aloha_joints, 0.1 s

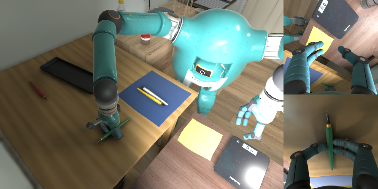R joints -54 143 72 74 -67 76 -36, 567 -348 3, 0 0 -100, -50 -86 0, 10, tips 0 -15 129, 12 13 130, -12 13 130. L joints 144 61 -100 102 -62 82 74, 483 107 117, -1 0 -100, 99 15 -1, 37, tips 0 28 146, 12 -26 147, -12 -26 147. Torso joints 378. Base. Camera 900 -173 622, -67 -13 -73, -26 96 6
[2.508, 1.066, -1.739, 1.786, -1.078, 1.423, 1.286, 0.29, 0.000, 0.028, 0.146, 0.012, -0.026, 0.147, -0.012, -0.026, 0.147, -0.946, 2.495, 1.259, 1.299, -1.176, 1.318, -0.630, 0.08, 0.000, -0.015, 0.129, 0.012, 0.013, 0.130, -0.012, 0.013, 0.130, 0.378, 0.000, 0.000, 0.000]

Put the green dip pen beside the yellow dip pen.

[2.507, 1.065, -1.739, 1.787, -1.078, 1.422, 1.286, 0.29, 0.000, 0.027, 0.145, 0.012, -0.026, 0.147, -0.012, -0.026, 0.147, -0.898, 2.476, 1.241, 1.324, -1.158, 1.344, -0.582, 0.00, 0.000, -0.012, 0.128, 0.012, 0.011, 0.129, -0.012, 0.011, 0.129, 0.379, 0.000, 0.000, 0.000]
